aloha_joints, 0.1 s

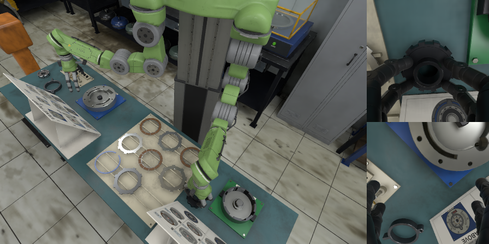R joints 81 -6 77 40 124 143 17, 154 -644 110, 0 0 -100, 89 45 0, 126, tips 18 -74 147, 18 74 147, -18 74 147, -18 -74 147. L joints -2 -10 63 52 131 133 16, 512 184 34, 0 0 -100, 44 90 0, 41, tips 18 29 147, 18 -28 146, -18 -29 146, -18 29 146. Torso joints 776. Base. Camera 827 187 917, -60 -17 -78, -33 94 5
[-0.028, -0.174, 1.104, 0.904, 2.287, 2.322, 0.285, 0.32, 0.018, 0.029, 0.147, 0.018, -0.028, 0.146, -0.018, -0.029, 0.146, -0.018, 0.029, 0.146, 1.412, -0.110, 1.343, 0.695, 2.168, 2.492, 0.289, 1.00, 0.018, -0.074, 0.147, 0.018, 0.074, 0.147, -0.018, 0.074, 0.147, -0.018, -0.074, 0.147, 0.776, 0.000, 0.000, 0.000]

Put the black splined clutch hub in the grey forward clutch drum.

[-0.027, -0.175, 1.103, 0.906, 2.289, 2.320, 0.286, 0.30, 0.018, 0.026, 0.147, 0.018, -0.026, 0.146, -0.018, -0.027, 0.146, -0.018, 0.026, 0.146, 1.411, -0.110, 1.342, 0.695, 2.168, 2.491, 0.289, 1.00, 0.018, -0.074, 0.147, 0.018, 0.074, 0.147, -0.018, 0.074, 0.147, -0.018, -0.074, 0.147, 0.776, 0.000, 0.000, 0.000]
